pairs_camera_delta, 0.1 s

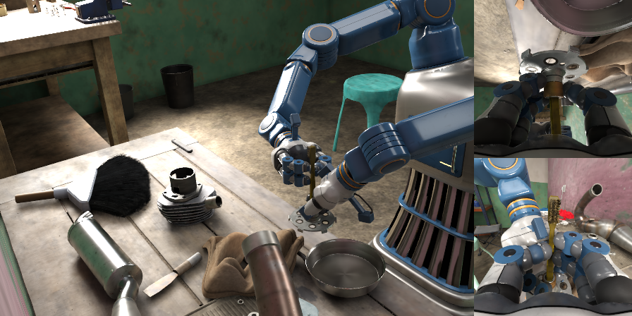R 145 27 976, 22 42 -88, -97 17 -16, 0, tips 0 -13 108, 15 10 112, -15 10 112. L 160 98 996, -43 52 73, -65 39 -66, 16, tips 0 23 115, 15 -17 117, -15 -15 117. Camera 649, -8 -89 -44

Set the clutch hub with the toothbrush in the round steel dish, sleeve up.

R: position x=+18 y=+17 z=-37 rotation rx=+0.3 ry=+1.6 rz=+1.3 grip=+1 thumb thumb_x=+0 thumb_y=+6 thumb_z=-5 index index_x=+0 index_y=-5 index_z=-4 middle middle_x=+0 middle_y=-4 middle_z=-3 | L: position x=+18 y=+17 z=-36 rotation rx=-0.2 ry=-2.7 rz=-1.4 grip=-15 thumb thumb_x=+0 thumb_y=-11 thumb_z=-6 index index_x=-5 index_y=+12 index_z=-7 middle middle_x=+5 middle_y=+6 middle_z=-3
